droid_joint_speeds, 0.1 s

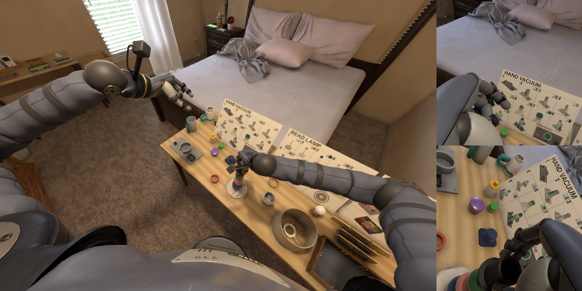R joints 57 34 -89 115 24 -69 69, 464 -41 270, 0 1 -100, 94 35 0, 31, tips 15 24 124, 24 70 126, 7 70 125, -10 43 56, -22 42 51. L joints 69 70 -57 126 70 -53 84, 515 175 566, 13 -68 -72, -98 -18 -1, 37, tips 15 -11 124, 15 -82 125, 6 -43 74, -10 -40 66, -21 -40 59. Torso joints 923. Base. Camera 124 12 857, 60 10 -79, 16 -99 0

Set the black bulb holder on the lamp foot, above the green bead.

[-0.06, 0.00, -0.02, -0.08, -0.06, 0.09, -0.01, 0.83, 0.000, 0.000, 0.000, 0.000, 0.000, 0.000, 0.000, 0.000, 0.000, 0.000, 0.000, 0.000, 0.000, 0.000, 0.000, 0.00, -0.01, 0.00, 0.00, -0.01, -0.01, 0.01, 0.62, 0.000, 0.000, 0.000, 0.000, 0.000, 0.000, 0.000, 0.000, 0.000, 0.000, 0.000, 0.000, 0.000, 0.000, 0.000, 0.000, 0.000, 0.000, 0.00]
